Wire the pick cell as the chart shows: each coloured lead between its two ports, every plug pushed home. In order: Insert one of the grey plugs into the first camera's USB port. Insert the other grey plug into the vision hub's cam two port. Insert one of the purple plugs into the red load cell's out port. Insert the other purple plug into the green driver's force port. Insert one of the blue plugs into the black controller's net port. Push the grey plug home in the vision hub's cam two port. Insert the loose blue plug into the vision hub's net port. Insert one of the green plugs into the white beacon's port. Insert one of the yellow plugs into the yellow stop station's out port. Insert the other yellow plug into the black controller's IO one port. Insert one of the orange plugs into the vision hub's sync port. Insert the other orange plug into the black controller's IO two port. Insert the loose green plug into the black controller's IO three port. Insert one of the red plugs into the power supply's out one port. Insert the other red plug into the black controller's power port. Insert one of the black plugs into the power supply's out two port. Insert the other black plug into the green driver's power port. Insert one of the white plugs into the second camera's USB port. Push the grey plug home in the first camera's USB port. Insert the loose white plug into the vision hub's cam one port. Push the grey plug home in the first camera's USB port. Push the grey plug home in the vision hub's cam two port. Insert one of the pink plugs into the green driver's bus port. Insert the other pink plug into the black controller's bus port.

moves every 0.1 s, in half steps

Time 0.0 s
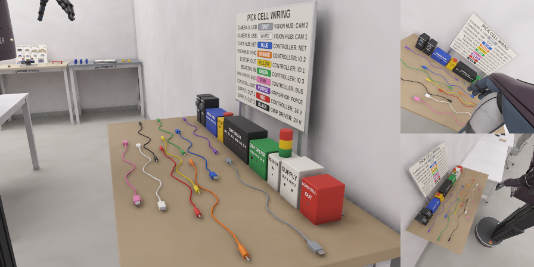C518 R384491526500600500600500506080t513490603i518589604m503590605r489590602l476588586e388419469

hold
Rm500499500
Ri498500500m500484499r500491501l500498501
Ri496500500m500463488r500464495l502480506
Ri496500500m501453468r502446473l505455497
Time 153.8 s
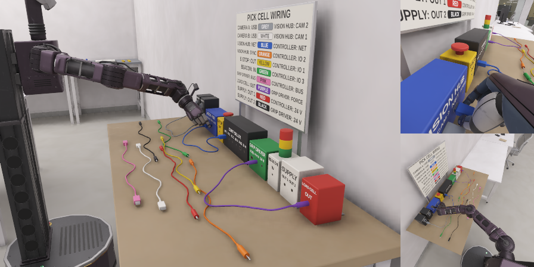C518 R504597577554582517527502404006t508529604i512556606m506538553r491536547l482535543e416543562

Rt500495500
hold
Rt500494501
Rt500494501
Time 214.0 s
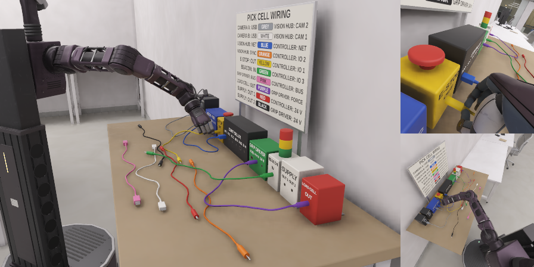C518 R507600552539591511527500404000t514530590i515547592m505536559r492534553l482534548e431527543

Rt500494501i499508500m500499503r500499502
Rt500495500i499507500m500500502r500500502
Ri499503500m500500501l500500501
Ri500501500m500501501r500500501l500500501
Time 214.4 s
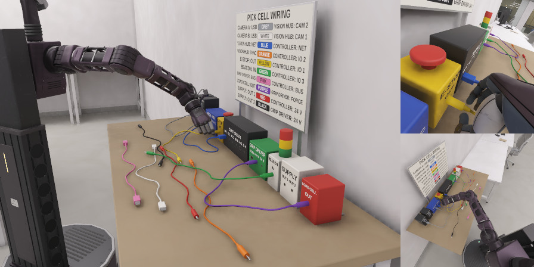C518 R507600552539591511527500404008t514525590i514555592m505536562r492534555l482533549e431527543

hold
R494490501
R488474499
R480456496
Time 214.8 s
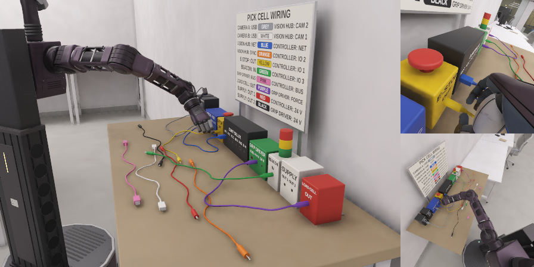C518 R506597552539591511527500404009t514524590i515555592m505537562r492534555l482533550e430526541

R473440494
R473440494
R478448495
R486466498e486496482
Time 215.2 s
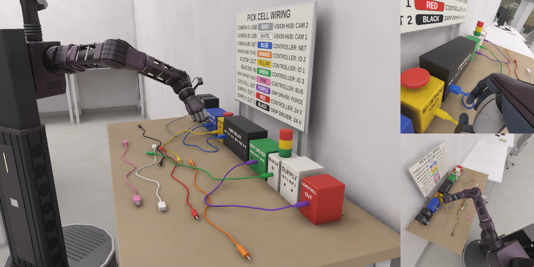C518 R502587550539591511527500404009t515524590i515555592m505537562r492534555l482533550e425521535

hold
hold
hold
hold
R486494489497490508500t500498500i500502499
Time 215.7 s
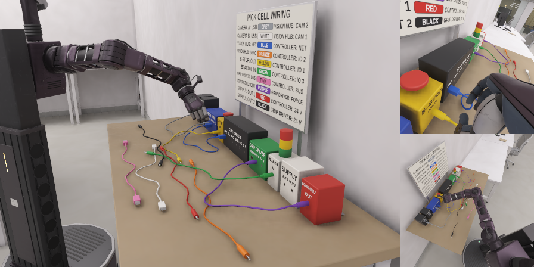C518 R501586550539591511527500404009t515524590i515555592m505537562r492534555l482533550e424522534

R475488474493480519500
R462482460487470530500i500501500
R455480452483462536500
R449484450480458539500
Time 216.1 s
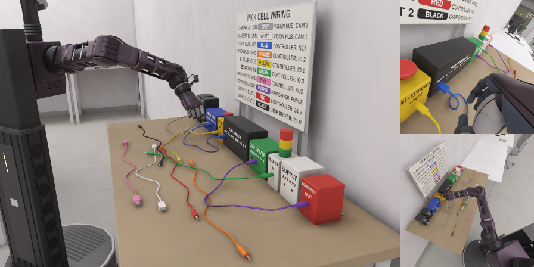C518 R495583544521597510544499410011t514523590i515556592m505537562r492534555l482533550e419517529

R447488451478458538500
R445492457474458536500
R444498459472458535500
R443506462469458534500
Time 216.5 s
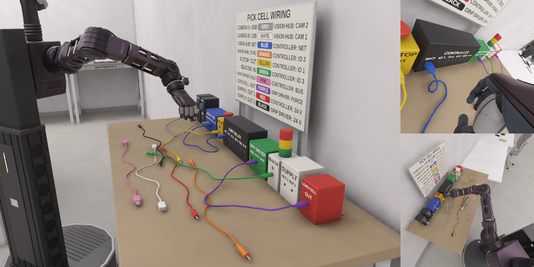C518 R484582534496600496567499426011t514523590i515556592m505537562r492534555l482533550e413511525

R442512465466458531500
R441518467465458529500
R439526471463458525500
R439532472462460524500e493488499
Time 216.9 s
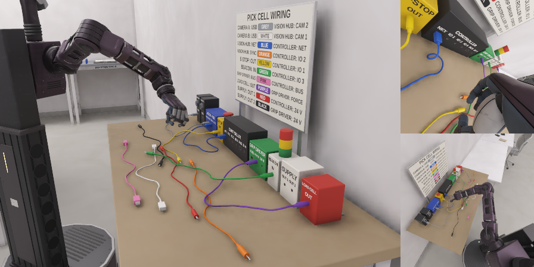C518 R472585526482594471585500447011t514523590i515556592m505537562r492534555l482533550e410506525

R438538475461460520500
R437542478459460516500
R436546479458460514500
R445540485466466511500
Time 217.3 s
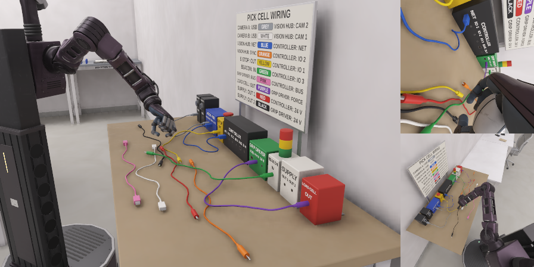C518 R461593520484580442596499472011t514523590i515556592m505537562r492534555l482533550e410505526

R458530490475474507500
R477516497486486502500
hold
R498500501498500501500
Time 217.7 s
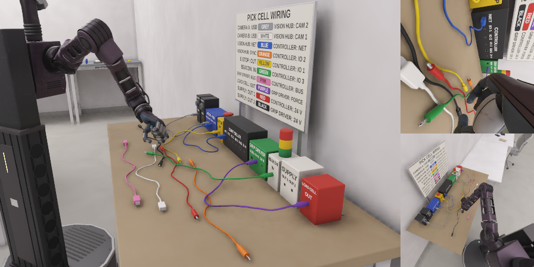C518 R455597518489572432599499484011t514523590i515556592m505537562r492534555l482533550e412506527

hold
R499500503
B497499503
B488495512
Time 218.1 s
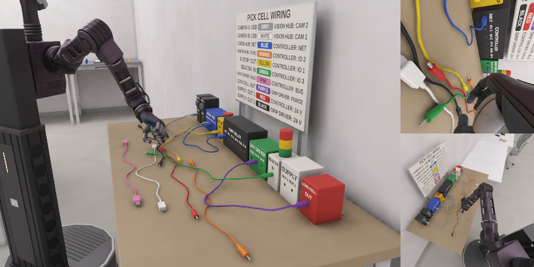C518 R456597518489572431599500484011t514523590i515556592m505537562r492534555l482533550e413506527

B476489525
B463482537
B454477547
B447473554
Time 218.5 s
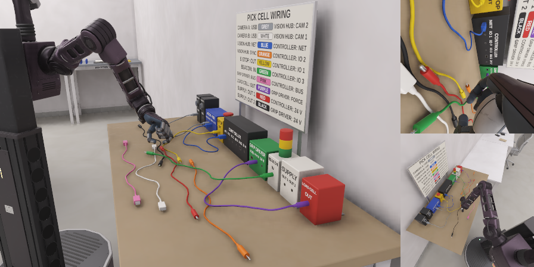C518 R461597517495572431600500493011t514523590i515556592m505537562r492534555l482533550e417506521

R498498501 B443471560
B443471559
B446473556
B451476550
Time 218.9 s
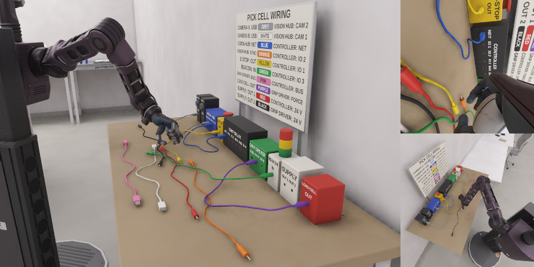C518 R471597514507572431599500510011t514523590i515556592m505537562r492534555l482533550e427506512

B460480542
B471486530
B484492517
hold
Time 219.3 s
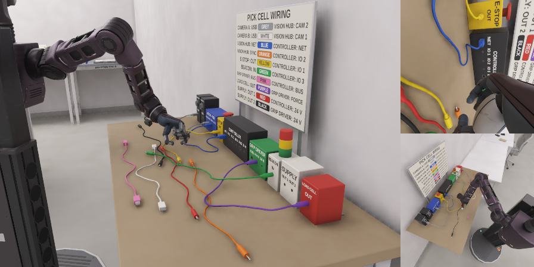C518 R476597514513572432598500519011t514523590i515556592m505537562r492534555l482533550e433506508

hold
hold
hold
hold
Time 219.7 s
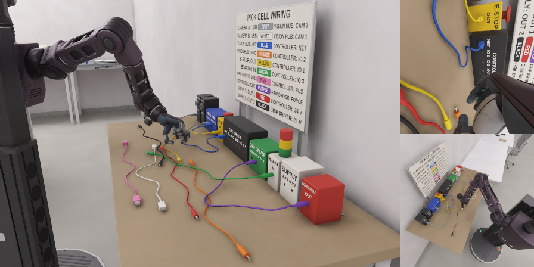C518 R476597515514572432598500519011t514523590i515556592m505537562r492534555l482533550e433506508

hold
hold
hold
R498508496t500501500i500499500
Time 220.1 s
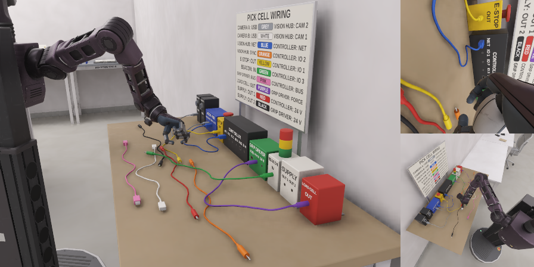C518 R476597515514572432598500519011t514523590i515556592m505537562r492534555l482533550e433506508

R500518489
R501528482500498500500
R501532482
R499530483500496500500
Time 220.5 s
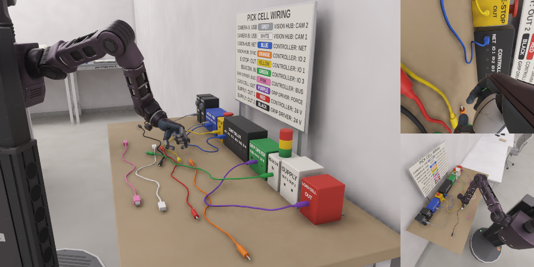C518 R476601512514572432598500520010t515523590i515555592m505537562r492534555l482533550e434508509

R501524487
R501516488
R500514489
R500512489
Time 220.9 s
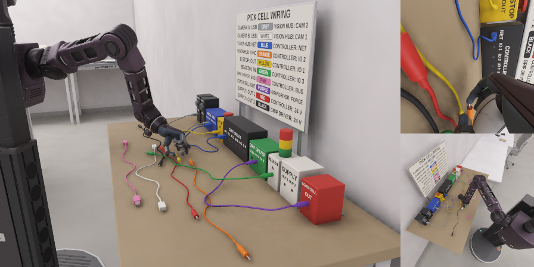C518 R477605509515572432598500521010t515523590i515555592m505537562r492534555l482533550e435510509

R500512491t500498500i500502500
R499506494
R497502497
R497500493
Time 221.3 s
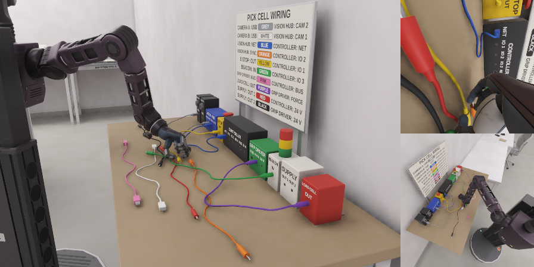C518 R477607507515572432598500521012t514522590i515557592m505537562r492534555l482533550e436511510

R499500487t500499501
R502500484
R503500483
R501504488i499500500
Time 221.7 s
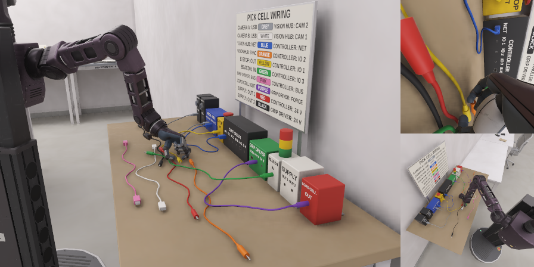C518 R477607505515572432598500521012t514522590i515557592m505537562r492534555l482533550e435511509

R500508496
R498510501
hold
Rt502504501i500495500
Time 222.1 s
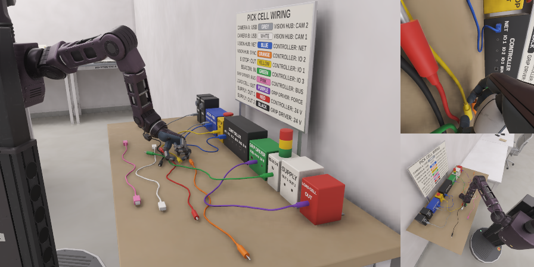C518 R477608504515572432598500521012t512522589i514557592m505537562r492534555l482533550e436511509

hold
Ri501495500
Rt502498501i501495500
Ri501495500
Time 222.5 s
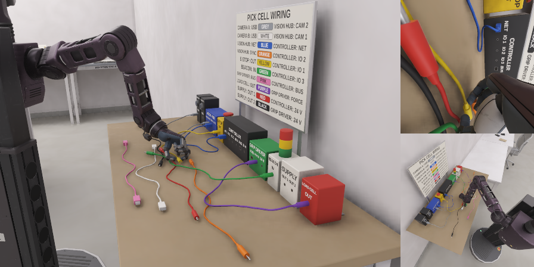C518 R477608504515572432598500521008t512524590i515553592m505537562r492534555l482533550e436511509

Ri500495500
Ri500495500
Ri501495500
Ri501495500
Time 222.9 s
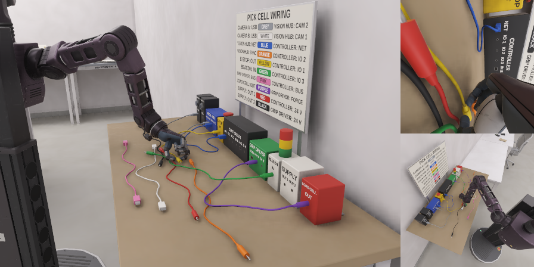C518 R478607504515572432598500521008t512522590i515549592m505537562r492534555l482533550e436511509

Ri501495500
Ri501495500
hold
Rt502502500i500499499
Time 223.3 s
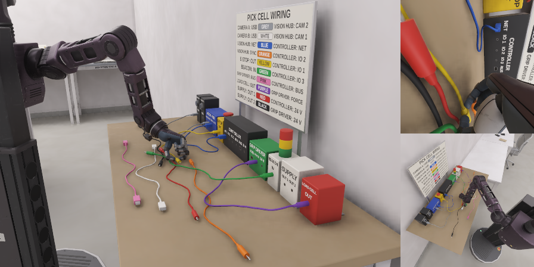C518 R478607504515572432598500521006t513522590i516545591m505537562r492534555l482533550e435511509

Rt502505499i500497498m500500498r500500498l500500499
Rt502508498i501494496m500500497l501500498
Rr500500497
Rt503506498i502492496m500500497l501500498
